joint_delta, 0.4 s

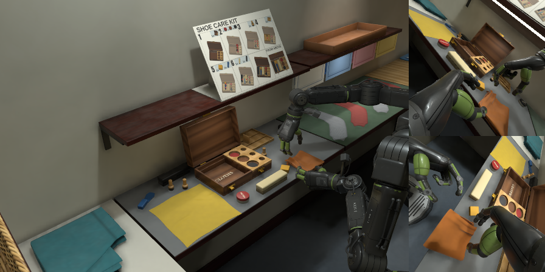R joints 84 1 -84 59 86 -80 -28, 522 54 87, -1 -40 -92, 8 91 -40, 52, tips 15 13 124, 24 80 125, 6 80 125, -10 40 66, -21 39 60. L joints -9 30 -42 132 -48 -59 147, 406 108 57, 76 -59 -28, -60 -80 6, 52, tips 15 -14 124, 24 -80 126, 6 -80 125, -10 -40 66, -22 -39 60. Torso joints 375. Base. Camera -309 1176 913, 69 -54 -48, -64 -77 -6

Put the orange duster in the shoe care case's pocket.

R467627534670476579619501t500500500i500500500m500500500r500500500l500501500 L523553478496477532422501t500500500i500500500m500500500r500500500l500500500 B500500500
